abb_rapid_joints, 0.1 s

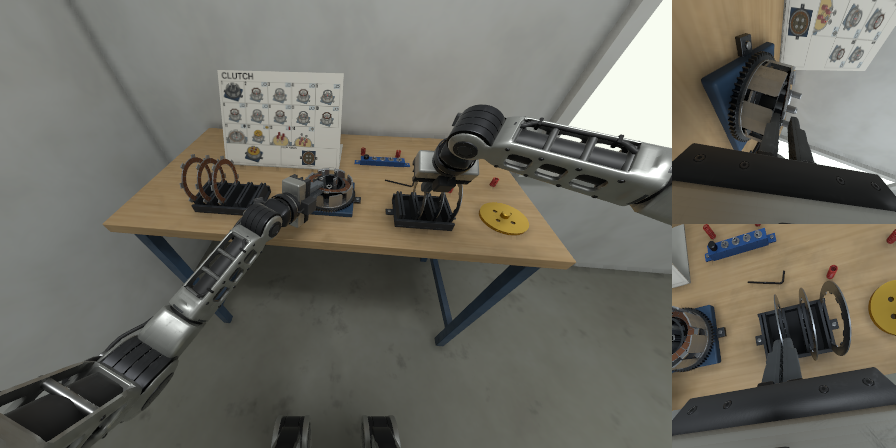R joints 80 47 -84 101 56 -76 63, 555 -220 977, 50 -5 -86, -10 -99 0, 1. L joints 23 15 -31 93 18 -30 97, 600 50 935, 85 -46 -26, 23 -12 97, 13. Torso joints 437. Base. Head 0 47. Camera 119 0 1310, 68 0 -73, 0 -100 0
T_ROB_R: MoveAbsJ [80.2,47.5,-83.6,101.4,56.4,-75.6,62.7], vmax, fine, tool0;
T_ROB_R: g_MoveTo 1.5;
T_ROB_L: MoveAbsJ [23.1,14.9,-31.0,93.3,18.1,-30.5,96.7], vmax, fine, tool0;
T_ROB_L: g_MoveTo 13.0;
Set_torso [437.3];
Set_base [0.0,0.0,0.0];
Set_head [0.1,47.0];

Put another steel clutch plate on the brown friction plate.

T_ROB_R: MoveAbsJ [82.3,47.6,-82.1,102.0,58.6,-78.2,61.8], vmax, fine, tool0;
T_ROB_R: g_MoveTo 0.5;
T_ROB_L: MoveAbsJ [21.2,16.0,-30.3,96.4,18.0,-31.5,97.0], vmax, fine, tool0;
T_ROB_L: g_MoveTo 13.2;
